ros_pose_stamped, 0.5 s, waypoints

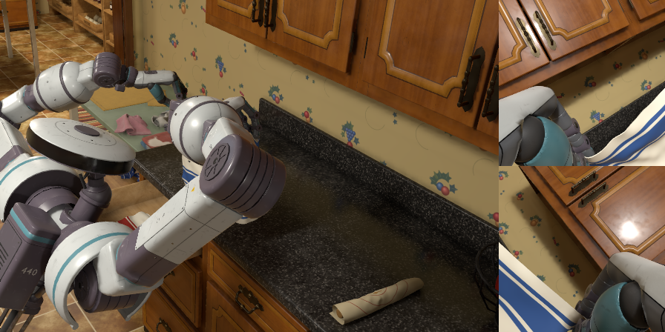R 597 -52 1281, 64 -14 -75, 74 35 57, 0, tips 20 49 154, 30 63 155, 6 60 154. L 598 314 1226, 48 -24 -84, -82 21 -53, 0, tips 17 -52 153, 31 -61 154, 5 -62 155. Base. Camera -306 -1171 1957, 56 68 -47, 79 -60 6
right_pose: {position: {x: 0.5975, y: -0.0517, z: 1.2808}, orientation: {x: 0.552, y: 0.756, z: 0.143, w: 0.321}}
right_gripper: {position: 0.0000}
right_thumb: {thumb_x: 0.0201, thumb_y: 0.0492, thumb_z: 0.1538}
right_index: {index_x: 0.0299, index_y: 0.0633, index_z: 0.1551}
right_middle: {middle_x: 0.0059, middle_y: 0.0599, middle_z: 0.1536}
left_pose: {position: {x: 0.5980, y: 0.3139, z: 1.2262}, orientation: {x: -0.578, y: 0.767, z: -0.251, w: 0.122}}
left_gripper: {position: 0.0000}
left_thumb: {thumb_x: 0.0174, thumb_y: -0.0516, thumb_z: 0.1525}
left_index: {index_x: 0.0309, index_y: -0.0607, index_z: 0.1543}
left_middle: {middle_x: 0.0046, middle_y: -0.0623, middle_z: 0.1549}
base: {forward: 0.0000, left: 0.0000, turn_left: 0.000}

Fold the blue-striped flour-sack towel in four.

right_pose: {position: {x: 0.5923, y: -0.0552, z: 1.2488}, orientation: {x: 0.613, y: 0.711, z: 0.135, w: 0.317}}
right_thumb: {thumb_x: 0.0253, thumb_y: 0.0848, thumb_z: 0.1376}
right_index: {index_x: 0.0284, index_y: 0.0382, index_z: 0.1434}
right_middle: {middle_x: 0.0067, middle_y: 0.0511, middle_z: 0.1489}
left_pose: {position: {x: 0.5976, y: 0.3167, z: 1.2362}, orientation: {x: -0.584, y: 0.756, z: -0.237, w: 0.175}}
left_thumb: {thumb_x: 0.0258, thumb_y: -0.0831, thumb_z: 0.1382}
left_index: {index_x: 0.0281, index_y: -0.0389, index_z: 0.1436}
left_middle: {middle_x: 0.0067, middle_y: -0.0501, middle_z: 0.1485}
base: {forward: -0.0010, left: 0.0000, turn_left: 0.000}
